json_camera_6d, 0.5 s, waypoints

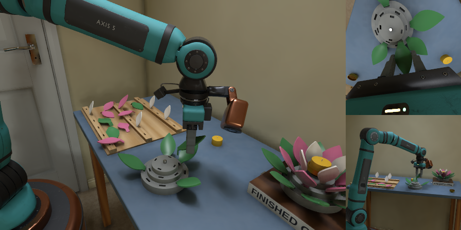R 46 76 549, -3 90 43, 6 -43 90, 42. Camera 406, 2 -91 -42
{"arm": {"position": [0.046, 0.076, 0.549], "rotation": [-0.998, -0.049, 0.040, 0.057, -0.429, 0.902], "gripper": 0.042}}

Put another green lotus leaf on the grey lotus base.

{"arm": {"position": [0.068, 0.114, 0.541], "rotation": [-0.997, -0.050, 0.057, 0.073, -0.421, 0.904], "gripper": 0.039}}
